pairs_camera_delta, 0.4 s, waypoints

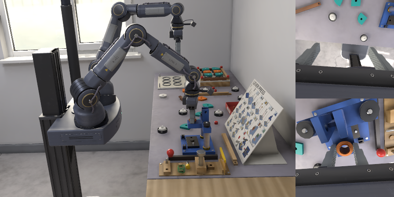R 215 98 1514, 6 94 34, -22 35 -91, 36. L 166 -261 1745, 5 94 34, -3 34 -94, 110. Base. Camera 772, -5 -94 -34

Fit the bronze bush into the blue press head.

R: position x=-1 y=+0 z=+0 rotation rx=-0.3 ry=-0.2 rz=+0.7 grip=+12 | L: position x=+1 y=+0 z=+1 | base forward=+0 left=+0 turn_left=+0.0
